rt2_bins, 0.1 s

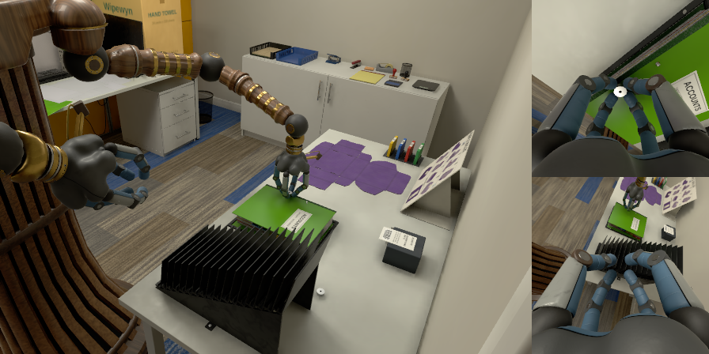R 533 -142 470, 14 78 -61, 86 -40 -31, 28, tips 0 -23 178, 24 1 179, 0 24 179, -24 0 179. L 691 532 81, 0 1 -100, 100 -8 0, 23, tips 0 21 180, 21 -1 179, -2 -22 179, -22 1 179. Base. Camera 988 -654 896, -27 81 -53, 93 35 6

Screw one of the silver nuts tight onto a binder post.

0 128 128 128 128 128 128 219 128 128 128 128 128 128 128 128 128 128 128 128 128 128 128 128 128 163 218 128 129 128 130 128 127 127 127 128 127 128 128 128 128 128
